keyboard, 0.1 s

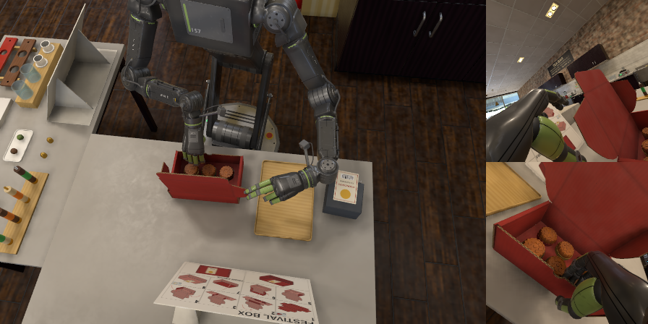R -197 1180 599, 1 100 0, -4 0 -100, 26, tips 15 26 125, 21 67 125, 4 68 125, -12 67 122, -28 70 109. L 9 1040 396, -78 60 -15, 52 77 38, 90, tips 14 6 124, 24 -100 126, 6 -99 126, -10 -40 66, -21 -39 60. Base. Camera 2011, -3 90 43, 100 4 0

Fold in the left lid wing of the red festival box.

R> x9 thumb 0 1 0 index 0 -3 0 middle 0 -2 0 ring 0 -3 0 little 0 -1 0 L> a5 f4 s9 k1 e1 j2 z4
